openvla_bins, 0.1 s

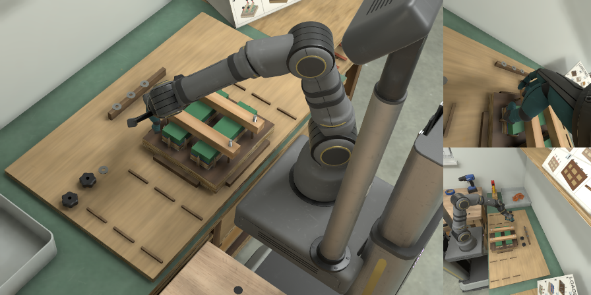R -164 -60 1573, -5 62 78, -29 -76 59, 21, tips 14 16 90, 13 63 92, 5 37 63. Base. Camera 1326, 6 -63 -78

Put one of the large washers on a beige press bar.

118 136 129 129 120 117 66 128 128 128 128 128 128 128 128 128 128 128 128
